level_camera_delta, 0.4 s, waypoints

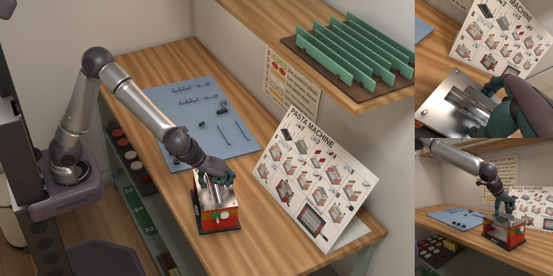R 11 1161 1126, 0 100 -2, 99 0 17, 64, tips 15 8 124, 23 86 125, 6 87 125, -10 40 66, -21 39 59. Base. Camera 1290, -1 65 76, 100 1 0

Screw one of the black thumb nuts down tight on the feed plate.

R499495500500500500499t501499500i500500500m500498500r500500500l500500500
